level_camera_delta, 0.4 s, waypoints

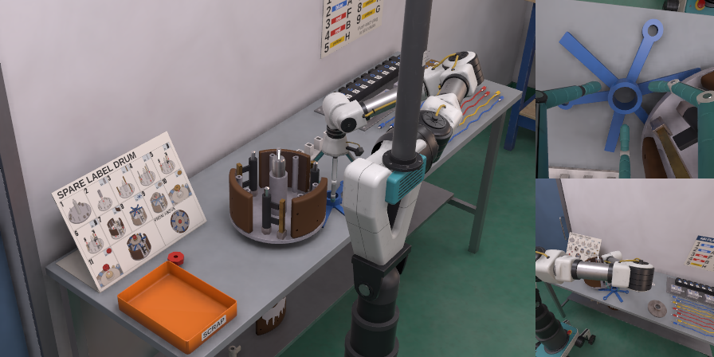R 214 1414 2029, 0 100 -1, -90 0 -44, 80, tips 0 -46 199, 40 23 200, -40 23 199. Base. Camera 1463, 0 56 83, 100 -1 0

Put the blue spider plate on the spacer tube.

R498524500499500501487t500508500i494496500m506497500 B500500500
